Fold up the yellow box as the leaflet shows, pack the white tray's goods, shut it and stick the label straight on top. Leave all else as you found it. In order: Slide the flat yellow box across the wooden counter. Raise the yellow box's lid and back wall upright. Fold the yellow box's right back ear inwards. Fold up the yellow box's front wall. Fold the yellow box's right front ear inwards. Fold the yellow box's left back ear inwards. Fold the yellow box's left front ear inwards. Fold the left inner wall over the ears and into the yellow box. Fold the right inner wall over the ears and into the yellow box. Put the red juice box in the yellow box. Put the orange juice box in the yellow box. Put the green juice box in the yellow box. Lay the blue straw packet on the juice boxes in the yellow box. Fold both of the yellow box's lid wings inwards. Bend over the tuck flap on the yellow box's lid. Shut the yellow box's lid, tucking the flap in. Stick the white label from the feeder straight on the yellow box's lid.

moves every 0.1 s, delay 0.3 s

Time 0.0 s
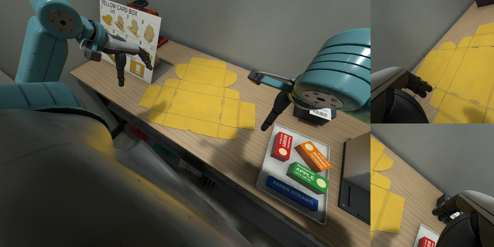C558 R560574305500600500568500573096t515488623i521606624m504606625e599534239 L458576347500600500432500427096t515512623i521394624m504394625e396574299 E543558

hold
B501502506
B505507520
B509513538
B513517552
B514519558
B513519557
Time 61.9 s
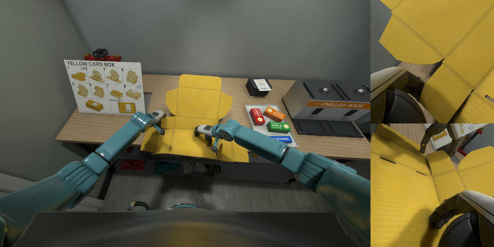C554 R523662339500600500431500573067t515506624i521588625m504586625e588591274 L467657359503599512475513404052t515486624i520419625m504420625e423600268 E500554

L535497484497501501500
Rt501506501i500497500 L538504490496500501500
Ri501496500m499506502 L538511498497500501500
L535515508498500501500
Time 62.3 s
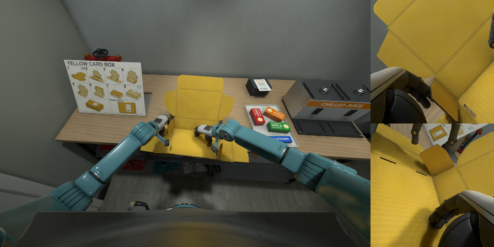C554 R523662339500600501431499573066t515506624i521588625m504586625e589591274 L475649347505598518475519405051t515486624i521419625m504420625e422604258 E500554

R502511498 L531521515
Ri500499500 L523521516i500499500
Rt501505500 L502504504
L481484490
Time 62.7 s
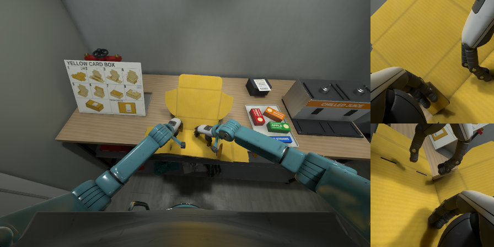C554 R523662339500600500431500573064t515507625i521585625m504587625e589591274 L491653346504599514475515404051t515486624i522421625m504420625e435605261 E500554

L466478486501500499500i499499500
Ri500501500 L461479491502500499500
L460478499502500500500i500499500e461496493
Ri499501500 L463475503502500500500
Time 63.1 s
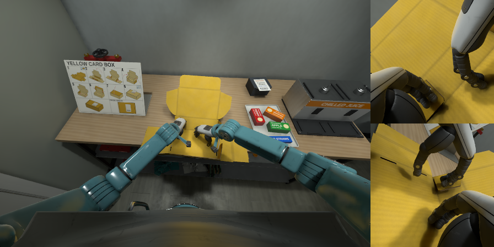C554 R523662339500600500431500573064t515507625i522585625m504586625e588591274 L493654347503599514475515404051t515486624i522421625m504420625e437605262 E500554

L467471501502500499500
Rt501505499i499502500 L472470496502501499500
Rm500506502 L483480496
L494493500
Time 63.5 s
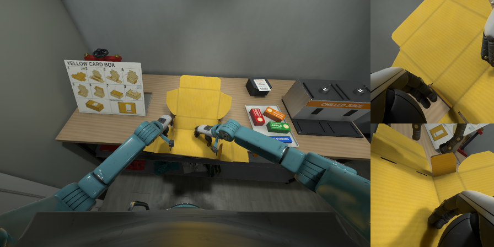C554 R523662339500600501431500573064t515507625i521585625m504586625e588591274 L477644345504598518475518405051t515486624i521420625m504420625e422604258 E500554

hold
Rt500502500i501501500
Rt500501501 L500501497t500497500i500503500m500503500
Rm499507502 L496503479499501500500t500495500i500505500m500505500
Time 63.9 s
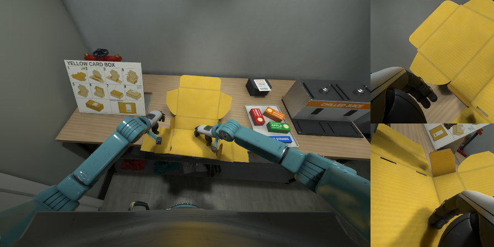C554 R523662339500600501431499573062t515509624i520586625m504586625e589591274 L469635344505598520475520405051t515486624i521420625m504420625e414602256 E500554

Rt500500501 L493505459498503501500i500505500
Ri500499500 L492506449498504501500t500496500i500505500m500505500
L492506447498504501500i500502500m500501500
Rt500499500 L492505447497504500500t501485497i500509498m500505499
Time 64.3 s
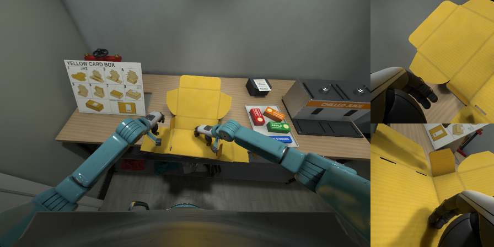C554 R523662339500600501431499573062t516509624i521587625m504586625e588591274 L468636340505598519474520405047t515484624i521422625m504422625e412603253 E500554

Rm500508501 L492506448497505500500t499500500i500501500m500501500
Rt500498500 L491511451498505501500t500489498i500508499m500505499e476485465
Rm500509501 L492518457498504501500t499505501i500497501m500500501
Rt500497500 L494533476
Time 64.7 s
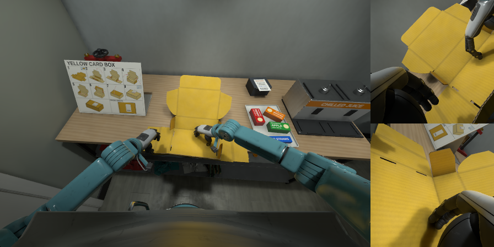C554 R523662339500600500431500573062t515509625i521586625m504586625e588591274 L465638317505599516468517407035t516477624i521428625m504426625e402601236 E500554

L497544496
Rt500496500 L500532516499500500500m500499500
L504512530
Rt499495500m499509502 L508501536
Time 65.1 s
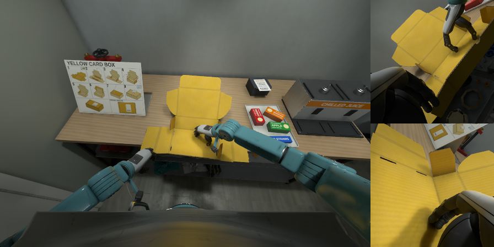C554 R523662340500600500431500573062t515509624i521586625m504586625e588591275 L461646300505599514463515408032t515476624i521429625m504429625e395596223 E500554

Ri499500500 L514500534
Rm499510502 L520500528
Rt499495500 L526501522
Rt500494500i500501500 L532501513
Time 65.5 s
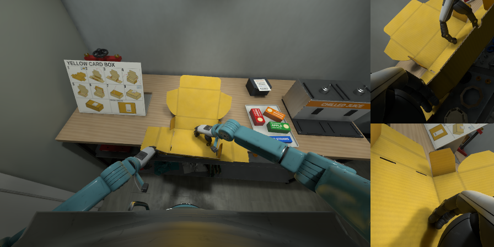C554 R523662339500600500431500573062t515509624i521586625m504586625e588591274 L463654309505599513463514408035t515478624i521428625m504428625e400600230 E500554

Rm500511502 L536500505500501500500
L537500501500507500500
L535500500500513500500
L527501500500521500500e493492529
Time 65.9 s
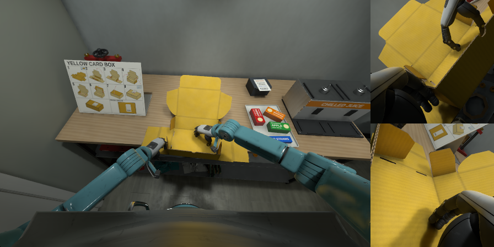C554 R523662339500600500431500573063t515508624i521586625m504586625e588591274 L473654318505599513463514408035t515478624i521428625m504428625e410605238 E500554

L518501500500528500500e479484537
Rm499511502 L508501500500532500500i500499500
L501498500499530500500
Rt500499500i500499500m500506501 L494483505499521499500
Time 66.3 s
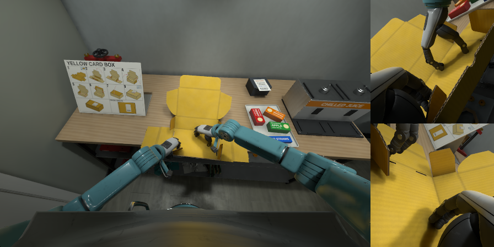C554 R523662340500600501431499573066t515506625i521587625m504586625e588591274 L487654318507599512447514416036t515479624i521428625m504428625e415606246 E500554

Rt500506500i500496500m500500501 L489467511499513499500t500499500
Rt500511500i500493500m500497500 L483461515499514500500i501501500
Rt500514500i500492500m500496500 L480464517500518500500
Rt501512500i500494500m500497500 L485478512500513500500i500501500
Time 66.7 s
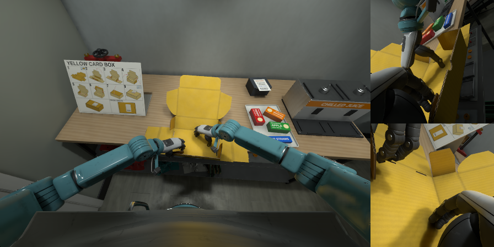C554 R523662339500600501431499573066t515505624i521587625m504586625e588591274 L489651318511599508419514443038t516480624i521426625m504428625e405596261 E500554

Rt500509500i500496500m500499500 L494492505
Rt500506500i500498500
Rt500503500i500499500
Rt500501500i500499500m500500501
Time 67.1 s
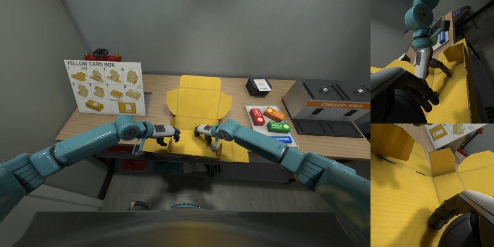C554 R523662339500600500431500573061t515508625i521584625m504585625e588591274 L482637324513599506409514461036t515479624i522427625m504428625e397584271 E500554

Ri500500501
R504510496t500502500i500496500m500497500 L500500501
R512500497502491498500t501513499i500490500m500493500
R523485498506479495500t502527496i500480498m500488499
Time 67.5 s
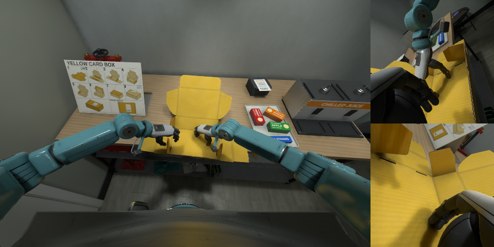C554 R523662340500600500431500573060t515510624i521584625m504585625e588591275 L482637324513599506409514461036t515479624i521427625m504428625e396584271 E500554

R530469502510472495500t503539489i500472494m500483497
R530461503511470496500t503534488i500475493m500483496
R529461502511470496500t498487503i500506502m500502501
R521471502508477497500t497477508i500513505m500503503
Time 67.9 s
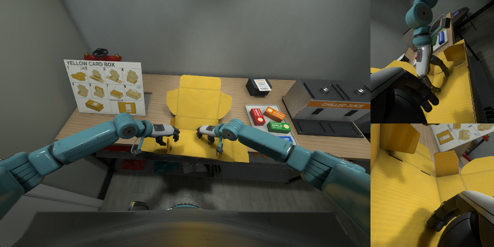C555 R527660339503600504422500562039t516522624i521574625m504578625e593587275 L482637323513599506409514461036t515479624i521427625m504428625e396583271 E500554

R510487501
hold
R500500500500500500500
hold
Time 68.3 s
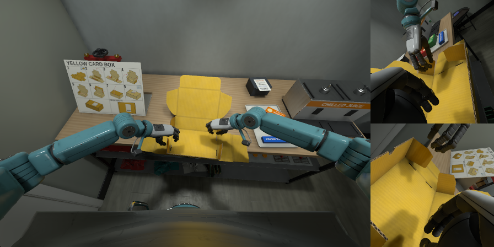C555 R539645341504598521404498527022t516532622i521566625m504571624e606575276 L482637323513599506409514461036t515479624i521427625m504428625e396583271 E500554

hold
R507498503502494499500 L500500500
R514497505505487498500
R517496507506484498500
R516498506506485498500
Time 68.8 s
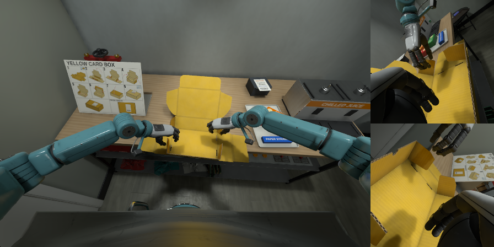C555 R539644341503598522403498525031t515524624i521570626m504570625e606574276 L482637323513599506409514461036t515479624i521427625m504428625e396583271 E500554

R509505504504491498500
R502514501
R498519500
R499518501500500500500
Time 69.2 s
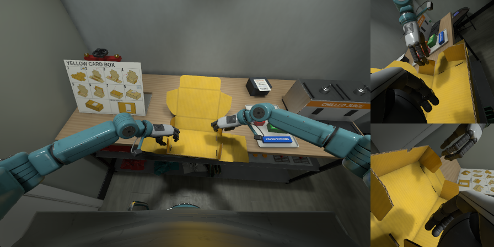C555 R545643343501595530400499505031t515524624i521570626m504570625e608573276 L482637323513599506409514461036t515479624i521427625m504428625e396583271 E500554

R499511500
hold
hold
hold
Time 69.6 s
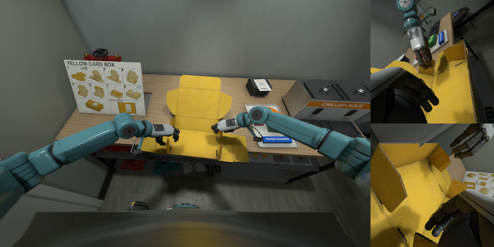C555 R546649344501595531400500502031t515524624i521570626m504570625e605576276 L482637323513599506409514461036t515479624i521427625m504428625e396583271 E500554

hold
hold
R499500500
R499500499
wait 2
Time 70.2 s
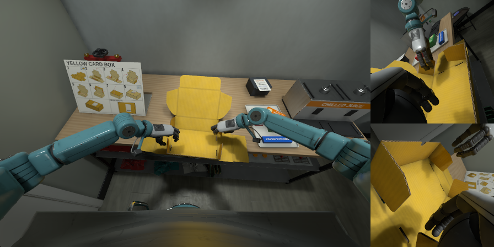C555 R546650344501595531400500502031t515524624i521570626m504570625e605576276 L482637323513599506409514461036t515479624i521427625m504428625e396583271 E500554

hold
R499500500500503500500t500506500i500494500m500495500
R497500500500505500500
R496501500500506500500t500506500i500494500m500495500
R496501500500506500500t500505500i500494500m500495500
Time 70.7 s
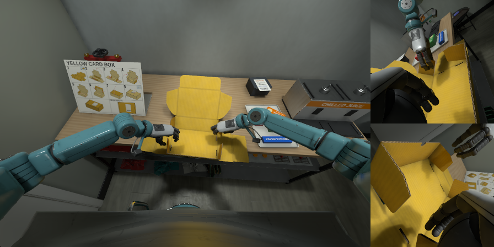C555 R545650343501595531400500502031t515524624i521570626m504570625e605576276 L482637323513599506409514461036t515479624i521427625m504428625e396583271 E500554

R496500499500506500500t500504500i500494500m500495500
R495500499500506500500t500504500i500493500m500495500
R494501501500507500500t500505500i500493500m500495500
R493501502500507500500t500505500i500493500m500495500e497499503
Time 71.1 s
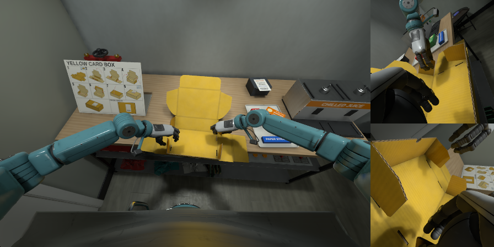C555 R544650343503595531401500510018t515530624i521562626m504564625e605576276 L482637323513599506409514461036t515479624i521427625m504428625e396583271 E500554

R492501502500506500500t500505500i500494499m500495500
R491501502500506500500t500505500m500495500
R491502501500506500500t500501500i500497499
R493501501500506500500t501505498i500495498m500500499
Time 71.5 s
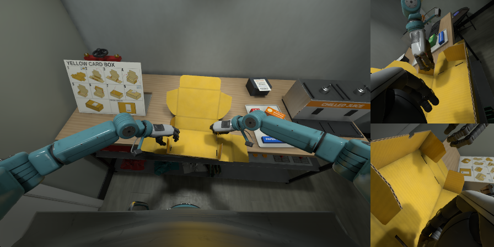C555 R542651344506595530402500520005t515536625i521554626m504557626e604576276 L482637324513599506409514461036t515479624i521427625m504428625e396583271 E500554

R496501501t501509496i499492497m500499498
Rt501512496i499491497
Rt501511496i499492497m500498499
Rt501510497
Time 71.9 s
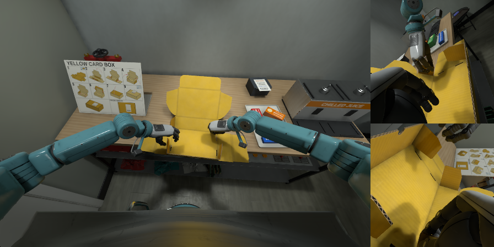C555 R538651344509595529404500528001t515537625i521552626m504553625e602578277 L482637324513599506409514461036t515479624i521427625m504428625e396583271 E500554

R500501499500501500500
R496507494500504500500
R493513489500506500500
R494518486500505500500
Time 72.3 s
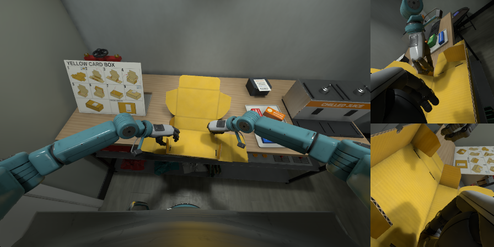C555 R538651345509595529404500529000t515538624i521551626m504553624e602578277 L482637324513599506409514461036t515479624i521427625m504428625e396583271 E500554

R497520487
R499518492
R500514498
R500512501
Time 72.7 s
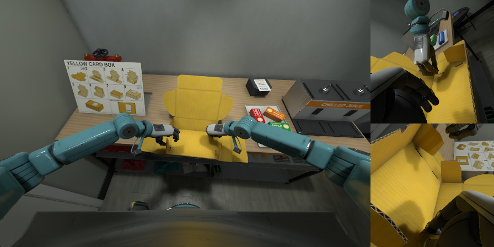C554 R536656341511595529407500536000t514538624i521552626m504553624e601582274 L482637324513599506409514461036t515479624i521427625m504428625e396583271 E500554

R501511501
R502509500
hold
hold
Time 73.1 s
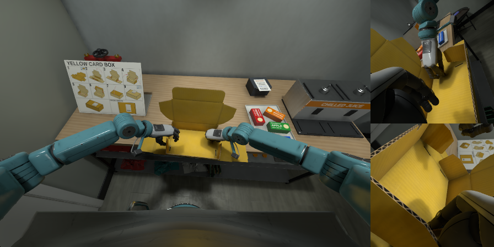C554 R536661339511595529407500536000t515538624i521551626m504552624e599585273 L482637324513599506409514461036t515479624i521427625m504428625e396583271 E500554

R503509500 L488502499504489496500t500506500i500494500m500494500
L477503496508478492500t500511500i500489500m500488500
L471503494509473490500t500513500i500487500m500487500
L472502495509473490500
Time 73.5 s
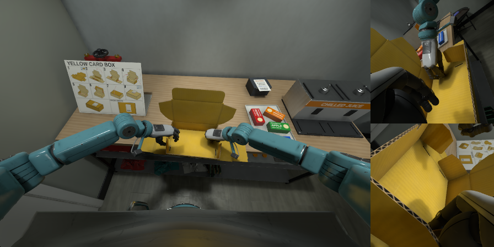C554 R535662340510595529407499536000t515537624i521550625m504552624e599585273 L482637324513599507410515460036t515479624i521427625m504427625e396584271 E500554

L473503496510474490500
L472507497510474490500
L470518498510477491500
L469530500509482493500
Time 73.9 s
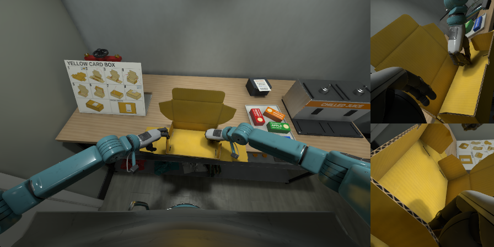C554 R535662340510595529407499536000t515537624i521550625m504552624e599585273 L470638322521594526434533432063t515492624i521414625m504414625e390589250 E500554

L472539502508488495500
L476544504507494497500
L478546505507497498500
L480542506506497498500
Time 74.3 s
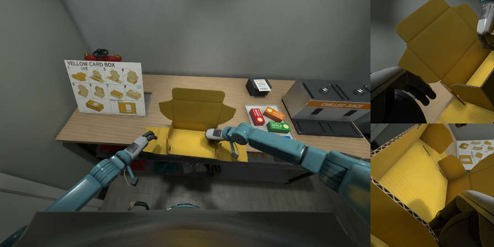C554 R535662340510595529407499536000t515537624i521550625m504552624e599585273 L458646322522587545461550423064t515493624i521413625m504413625e398598225 E500554

L489526513
L498509522
L503501527500500500500
L503497525
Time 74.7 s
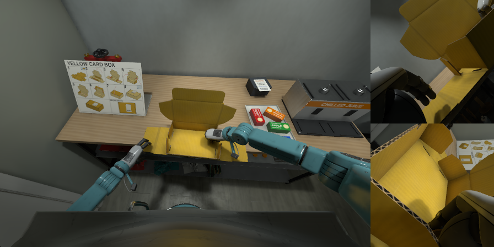C554 R535662340510595529407499536000t515537624i521550625m504552624e599585273 L449664324523581554467558426064t515493624i521413625m504413625e407603223 E500554

L503479516499500500500
L503461506
L507452501498500501500
L511451500498499501500
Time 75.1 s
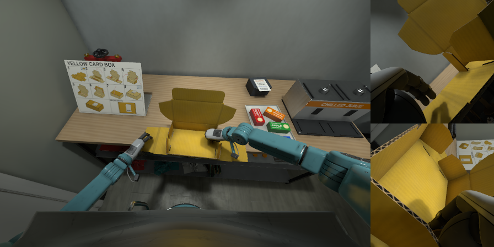C554 R535662340510595529407499536000t515537624i521550625m504552624e599585273 L450664334523581554467559426064t515493624i521413625m504413625e409605232 E500554

L518453500498497500500
L522457500497494498500
L523464501494490488500t500498500
L522472501491487477500
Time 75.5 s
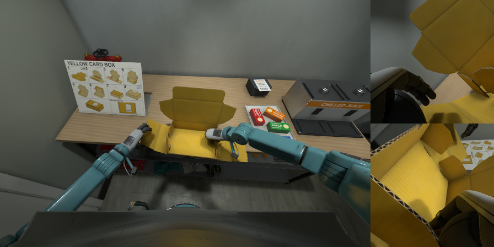C554 R535662340510595529407499536000t515537624i521550625m504552624e599585273 L453644334522583552468556424066t515494624i521413625m504413625e402601229 E500554

L523481499491486471500
L523489499492487472500t500498500
L517502499494492482500
L509513500495498494500t501499501
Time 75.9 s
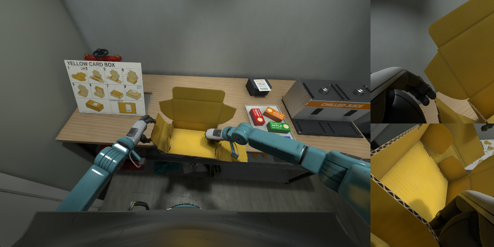C554 R535662340510595529407499536000t515537625i521550625m504552624e599585273 L463629334533581548493553415065t514493624i521413625m504413625e411605226 E500554

L505520501495501500500
L505519501496502501500t502500501
L504512501t502501500
hold
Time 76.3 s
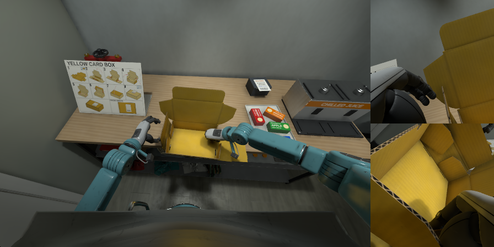C554 R535662340510595529407499536000t515537625i521550625m504552624e599585273 L469631333545577544511544411063t514491625i521413625m504413625e423609223 E500554

hold
Lt502502500
hold
hold
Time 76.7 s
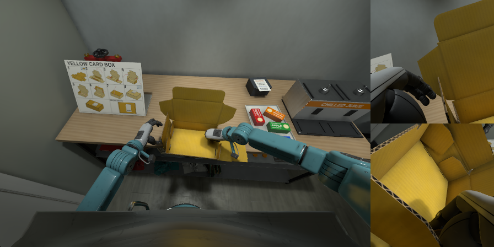C554 R535662340510595529407499536000t515537625i521550625m504552624e599585273 L470635333545579542509542410063t514491625i521413625m504413625e423609224 E500554

Lt502503499
L501500500
hold
Lt502502500
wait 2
L501501498499507500500t502507500i500495500m500495500
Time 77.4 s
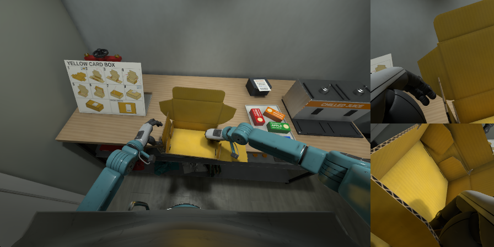C554 R535662340510595529407499536000t515537625i521550625m504552624e599585273 L471635333545579542509542410065t515493624i521413625m504413625e423609224 E500554

L502501494498515500500t502514500i500490500m500489500
L501501492498518501500t502519499i500489501m500486500
L502502491498516501500t502516498i500491500
L506504483500506502500t499503500i500494499
L510506475503496504500t498496501m500499500
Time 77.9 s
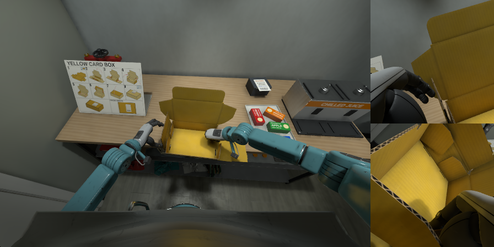C554 R535662340510595529407499536000t515537625i521550625m504552624e599585273 L471635330550579534497541409082t516503624i521406626m504406626e414606228 E500554

L513507471506489504500
L513508473507485504500t499497501
L511511479509484503500
L509512486512486502500i501502501
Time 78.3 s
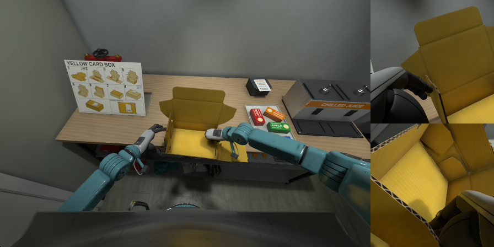C554 R535662340510595529407499536000t515537625i521550625m504552624e599585273 L474636322548581534491543410096t516510624i521397625m504399625e408604226 E500554

L507513493513492501500
L506511499512497499500i501503501
L505506510507500500500i501504501
L506501520501502502500
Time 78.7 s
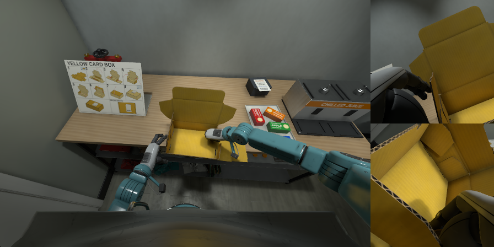C554 R535662340510595529407499536000t515537625i521550625m504552624e599585273 L478640315537575554507556417096t515508624i521396625m504399625e436605203 E500554

L507498526498504503500i501503500
L507498525498506504500
L507499518500506504500
L505499511501505504500i501499500
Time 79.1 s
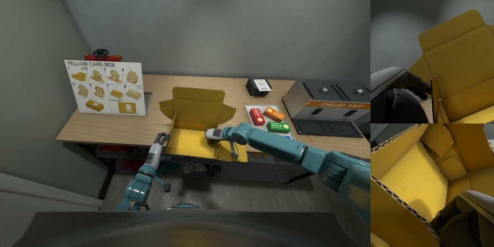C554 R535662340510595529407499536000t515537625i521550625m504552624e599585273 L480642320537571560506563422093t515508624i521400626m504399625e442606205 E500554

L504500506t500499500
L502500503501502501500t500498500
R503509499 Li501499500
hold
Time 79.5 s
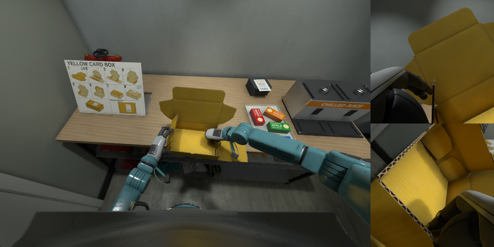C554 R535662340510595529407499536000t515537625i521550625m504552624e599585273 L482641326537573558497563422094t515509624i521400625m504399625e437609214 E500554

L502500502499501501500t499497501
L506500505498508505500i501499500
L510501508496515511500
L510504508492515515500
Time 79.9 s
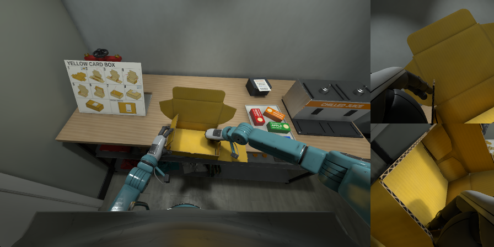C554 R535662340510595529407499536000t515537625i521550625m504552624e599585273 L482641326538573557496563423094t515509624i521399625m504399625e436609215 E500554

L511506506488512518500t500497501
L511507505486509520500t500497501
L509506506485507520500
L506499506480505518500t500497501
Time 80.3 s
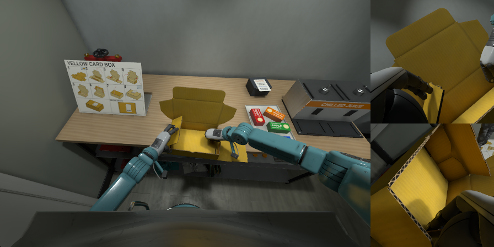C554 R536662340510595529407499536000t515537625i521550625m504552624e599585273 L486642328533583545472554420094t515508624i521398625m504399625e423609226 E500554

L503491507476505517500
L501488507477510516500
L498490508481517514500
L495494509488524509500t500501500i500501501
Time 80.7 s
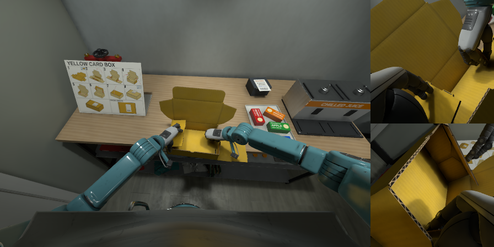C554 R535662340510595529407499536000t515537625i521550625m504552624e599585273 L488643329512597520454523414093t515507625i522399625m504399625e420607245 E500554

L492498509494529504500t500502499
L491501509498531500500
L492503509500531498500
L493504510502530494500
